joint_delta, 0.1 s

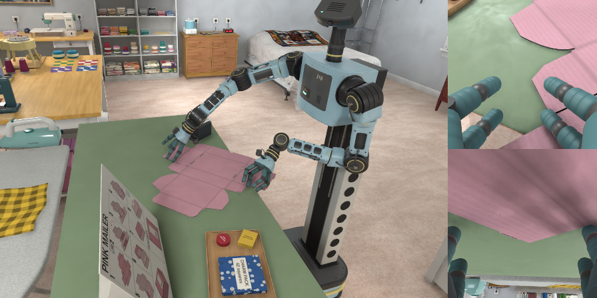R joints 66 35 -93 62 42 -37 -34, 684 -264 887, 64 -5 -77, 3 100 -4, 112, tips 18 -66 131, 19 65 132, -19 66 131, -19 -66 131. L joints -18 -1 -40 110 121 74 -30, 405 98 891, 71 34 -62, 36 -93 -10, 39, tips 19 28 131, 19 -28 131, -19 -28 131, -19 27 131. Torso joints 798. Base. Camera 874 1073 1655, -29 -82 -49, -95 31 4

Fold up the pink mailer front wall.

R500498499499495497504499t500500500i500505498m500500500r500500500 L495516471509454507492501t500500500i500500500m500500500r500507501 B500500500
